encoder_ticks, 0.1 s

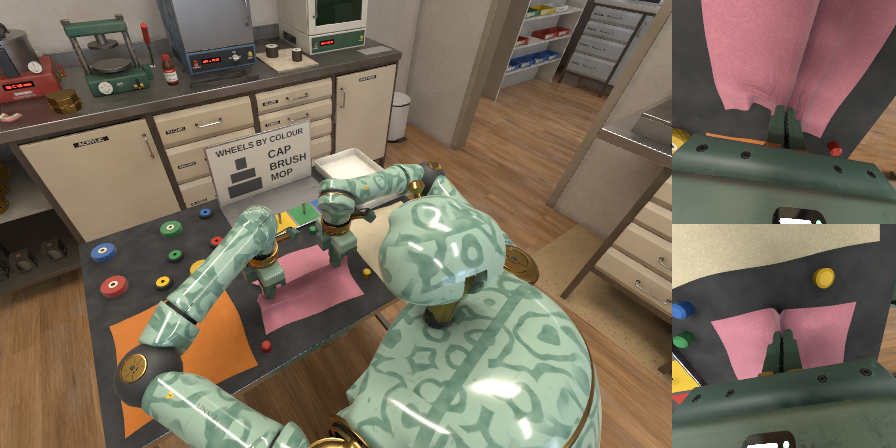R joints 112 33 -78 115 -126 126 -39, 477 -109 34, 0 0 -100, -98 21 0, 2. L joints 109 22 -75 101 141 -132 26, 520 67 34, 0 0 -100, -98 21 0, 3. Torso joints 137. Base. Camera 92 299 691, 50 -53 -68, -71 -70 2
3327,2421,1162,3361,609,3485,1606,2,3292,2302,1194,3201,3654,542,2340,3,137,0,0,2048

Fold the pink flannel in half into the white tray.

3361,2416,1169,3346,631,3507,1590,0,3336,2298,1185,3183,3699,533,2338,6,137,0,0,2048
